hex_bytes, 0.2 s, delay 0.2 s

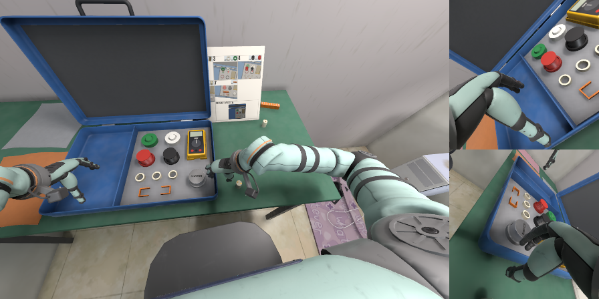R 0 474 190, 0 100 1, -96 0 28, 43, tips 13 12 105, 18 67 105, 3 67 105. L -358 406 143, 2 99 -10, 18 -10 -98, 81, tips 13 10 103, 18 -89 104, 3 -89 105. Base. Head -12 49. Camera 1324, 3 85 53, 100 -3 0

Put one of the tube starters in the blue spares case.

7D769885C8008008007BA8017D780080082580080080D8008058027FE800800800000800800800800800800800800800800800800800800
